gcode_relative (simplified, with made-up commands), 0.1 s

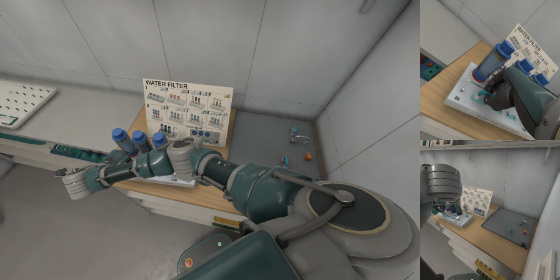R 551 151 104, 15 -11 -98, 79 -58 19, 11, tips 14 34 125, 24 59 125, 6 61 125, -10 43 56, -22 42 51. Base. Head -27 56. Camera 118 -32 737, 50 -25 -83, -45 -89 0

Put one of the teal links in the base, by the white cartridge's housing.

G91 G1 X0.4 Y-0.7 Z1.0 A1.5 B1.9 C0.0 S15.5
M100 (thumb) -0.1 -2.2 0.1
